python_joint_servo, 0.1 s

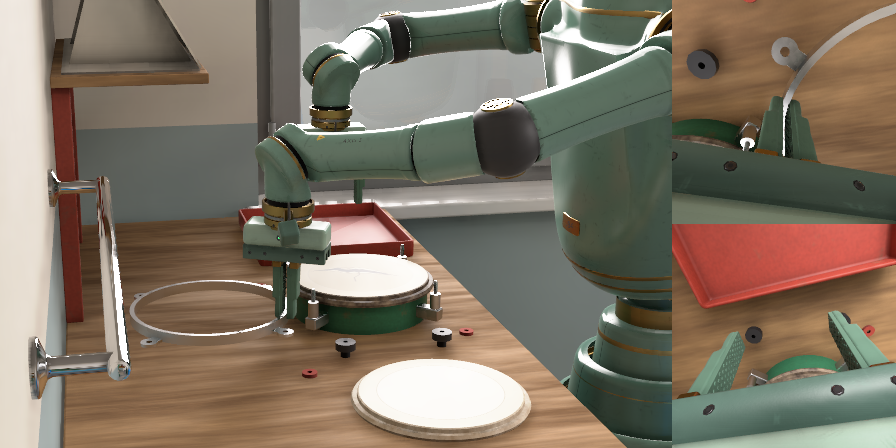R joints 89 48 -88 107 -133 104 117, 487 -222 120, 0 -1 -100, -100 0 0, 84. L joints 85 14 -86 56 105 -95 -42, 624 117 58, 3 -1 -100, 92 -39 3, 4. Torso joints 255. Base. Camera 877 1514 583, -22 -94 -28, -97 22 0
right.servo_j([1.551, 0.836, -1.529, 1.876, -2.322, 1.817, 2.048])
right.gripper.move(0.084)
left.servo_j([1.484, 0.244, -1.501, 0.970, 1.834, -1.661, -0.735])
left.gripper.move(0.004)
torso.move(0.255)
base.move(0.000, 0.000, 0.000)

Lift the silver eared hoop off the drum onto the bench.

right.servo_j([1.551, 0.837, -1.529, 1.877, -2.321, 1.817, 2.048])
left.servo_j([1.434, 0.221, -1.501, 0.920, 1.765, -1.588, -0.783])
left.gripper.move(0.000)
